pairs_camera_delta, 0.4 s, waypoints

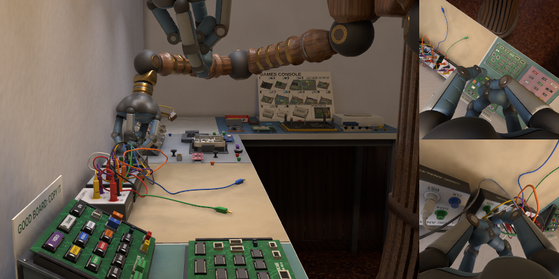R -221 42 1378, -12 96 -26, -22 -28 -93, 0, tips 0 21 148, 10 11 171, 0 -25 105, -10 12 171. L -10 -128 801, 21 86 47, 97 -11 -22, 0, tips 0 -20 150, 20 0 179, 0 24 107, -20 0 179. Base. Camera 383, 0 -98 -18

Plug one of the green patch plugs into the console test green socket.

R: position x=+0 y=+23 z=+0 rotation rx=+1.3 ry=+0.0 rz=-1.1 thumb thumb_x=+0 thumb_y=+5 thumb_z=-6 index index_x=-19 index_y=-11 index_z=-10 middle middle_x=+0 middle_y=-1 middle_z=+8 ring ring_x=+18 ring_y=-11 ring_z=-9 | L: position x=-2 y=+0 z=+0 rotation rx=+0.0 ry=+0.0 rz=-0.1 thumb thumb_x=+0 thumb_y=-6 thumb_z=-9 index index_x=+0 index_y=+0 index_z=+0 middle middle_x=+0 middle_y=+1 middle_z=+7 ring ring_x=+0 ring_y=+0 ring_z=-1 | base forward=+0 left=+0 turn_left=+0.0
